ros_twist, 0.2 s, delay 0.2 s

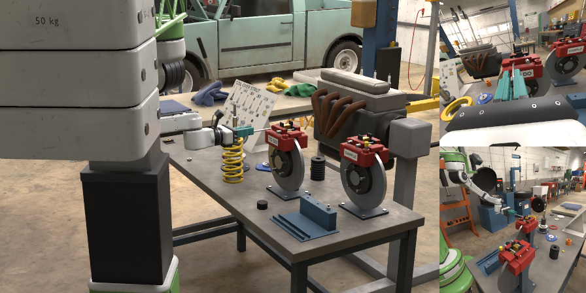R 752 -231 1035, 54 -84 0, -84 -54 0, 10. Base. Camera -1291 -351 1665, 94 11 -32, 11 -99 -2

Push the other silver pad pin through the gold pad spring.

twist: {linear: {x: 0.027, y: -0.051, z: -0.002}, angular: {x: 0.00, y: 0.00, z: 0.00}}
gripper: {position: 0.000}
cmd_vel: {linear: {x: 0.000, y: 0.000}, angular: {z: 0.00}}
